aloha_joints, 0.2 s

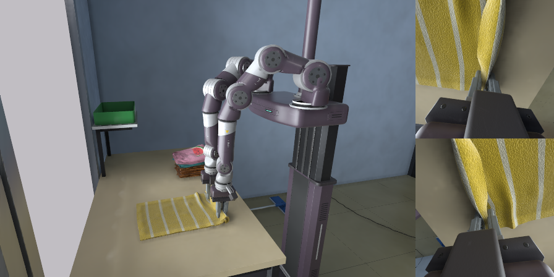R joints -24 83 27 73 1 -5 -62, 354 -57 19, 3 1 -100, 100 -8 3, 16. L joints -17 70 58 49 -3 0 -74, 356 99 19, 4 -1 -100, -100 7 -4, 17. Torso joints 961. Base. Camera 665 966 639, -26 -92 -30, -96 28 0
[-0.296, 1.229, 1.019, 0.852, -0.060, -0.003, -1.288, 0.18, -0.425, 1.457, 0.469, 1.272, 0.019, -0.089, -1.089, 0.17, 0.961, 0.000, 0.000, 0.000]

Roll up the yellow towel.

[-0.299, 1.217, 1.038, 0.857, -0.051, -0.015, -1.288, 0.15, -0.433, 1.451, 0.477, 1.281, 0.020, -0.100, -1.082, 0.15, 0.961, 0.000, 0.000, 0.000]
